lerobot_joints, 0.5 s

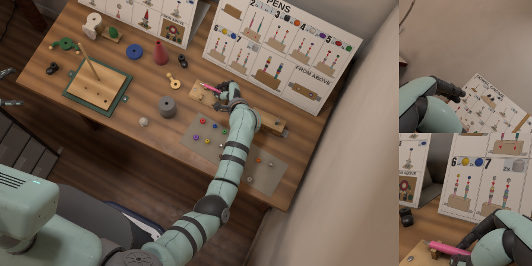R joints 47 22 -14 49 85 -52 18, 660 -149 23, 0 70 -71, 100 0 0, 0, tips 13 29 104, 14 46 106, 6 36 60. L joints -35 32 13 137 53 -3 72, 350 329 210, 72 -69 -1, -69 -72 -9, 81, tips 13 10 103, 18 -89 104, 3 -89 105. Torso joints 247. Base. Camera 141 -353 1368, 26 13 -96, 44 -90 -1
{"right_j1.pos": 47.2, "right_j2.pos": 21.8, "right_j3.pos": -13.7, "right_j4.pos": 49.0, "right_j5.pos": 85.1, "right_j6.pos": -51.5, "right_j7.pos": 17.8, "right_grip.pos": 0, "right_thumb_x.pos": 13.1, "right_thumb_y.pos": 29.2, "right_thumb_z.pos": 104.1, "right_index_x.pos": 14.2, "right_index_y.pos": 46.4, "right_index_z.pos": 105.6, "right_middle_x.pos": 5.6, "right_middle_y.pos": 36.4, "right_middle_z.pos": 59.6, "left_j1.pos": -34.8, "left_j2.pos": 32.3, "left_j3.pos": 13.3, "left_j4.pos": 137.1, "left_j5.pos": 52.9, "left_j6.pos": -3.3, "left_j7.pos": 71.7, "left_grip.pos": 100, "left_thumb_x.pos": 12.7, "left_thumb_y.pos": 10.3, "left_thumb_z.pos": 103.3, "left_index_x.pos": 17.8, "left_index_y.pos": -89.0, "left_index_z.pos": 104.3, "left_middle_x.pos": 3.4, "left_middle_y.pos": -89.5, "left_middle_z.pos": 105.3, "t1.pos": 246.6, "forward.pos": 0.0, "left.pos": 0.0, "turn_left.pos": 0.0}

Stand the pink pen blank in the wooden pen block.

{"right_j1.pos": 47.0, "right_j2.pos": 27.1, "right_j3.pos": -18.4, "right_j4.pos": 61.0, "right_j5.pos": 75.4, "right_j6.pos": -56.9, "right_j7.pos": 34.0, "right_grip.pos": 0, "right_thumb_x.pos": 13.4, "right_thumb_y.pos": 37.2, "right_thumb_z.pos": 102.4, "right_index_x.pos": 15.3, "right_index_y.pos": 36.3, "right_index_z.pos": 102.9, "right_middle_x.pos": 5.7, "right_middle_y.pos": 36.4, "right_middle_z.pos": 54.9, "left_j1.pos": -34.8, "left_j2.pos": 32.3, "left_j3.pos": 13.3, "left_j4.pos": 137.1, "left_j5.pos": 52.9, "left_j6.pos": -3.3, "left_j7.pos": 71.7, "left_grip.pos": 100, "left_thumb_x.pos": 12.7, "left_thumb_y.pos": 10.2, "left_thumb_z.pos": 103.3, "left_index_x.pos": 17.8, "left_index_y.pos": -89.0, "left_index_z.pos": 104.3, "left_middle_x.pos": 3.4, "left_middle_y.pos": -89.4, "left_middle_z.pos": 105.3, "t1.pos": 246.6, "forward.pos": 0.0, "left.pos": 0.1, "turn_left.pos": 0.0}
